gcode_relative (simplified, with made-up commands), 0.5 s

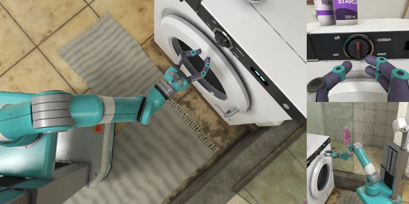R 297 -560 933, 72 -69 -2, -69 -72 1, 19, tips 0 -16 121, 10 17 123, -10 17 123. Camera 72 -439 1779, 10 1 -99, 7 -100 0

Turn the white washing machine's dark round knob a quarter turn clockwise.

G91 G1 X8.7 Y-8.3 Z-2.8 A0.4 B-0.8 C-0.9 S19.5
M100 (thumb) 0.0 -7.9 2.4
M100 (index) 0.0 4.3 1.9
M100 (middle) 0.0 4.3 1.9
